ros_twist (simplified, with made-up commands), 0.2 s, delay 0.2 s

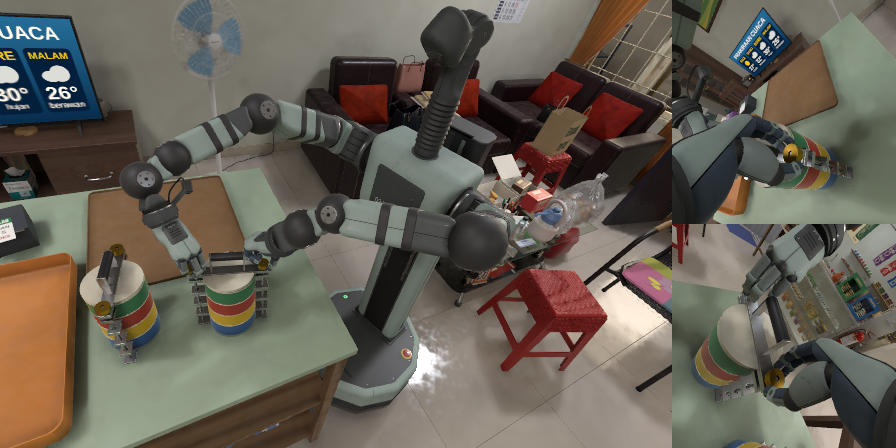R 604 -161 212, -1 -1 -100, -9 100 0, 22, tips 13 22 104, 20 57 105, 6 56 106, -9 34 55. L 478 -80 212, -1 0 -100, -26 97 0, 21, tips 13 -23 104, 20 -57 105, 5 -57 106, -8 -34 55. Base. Camera 775 330 810, -59 -45 -67, -71 69 15

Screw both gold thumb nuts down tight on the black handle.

right_twist: {linear: {x: -0.001, y: 0.002, z: 0.001}, angular: {x: 0.00, y: -0.01, z: -1.01}}
right_gripper: {position: 0.003}
right_thumb: {thumb_x: 0.001, thumb_y: 0.006, thumb_z: 0.003}
right_index: {index_x: -0.001, index_y: -0.005, index_z: 0.003}
right_middle: {middle_x: 0.002, middle_y: -0.006, middle_z: 0.001}
right_ring: {ring_x: 0.000, ring_y: 0.000, ring_z: 0.000}
left_twist: {linear: {x: 0.000, y: 0.000, z: 0.000}, angular: {x: -0.01, y: -0.01, z: -0.94}}
left_gripper: {position: 0.004}
left_thumb: {thumb_x: -0.003, thumb_y: -0.016, thumb_z: -0.003}
left_index: {index_x: -0.001, index_y: 0.016, index_z: -0.002}
left_middle: {middle_x: 0.000, middle_y: 0.010, middle_z: -0.004}
left_ring: {ring_x: 0.000, ring_y: 0.000, ring_z: -0.007}
cmd_vel: {linear: {x: 0.000, y: 0.000}, angular: {z: 0.00}}
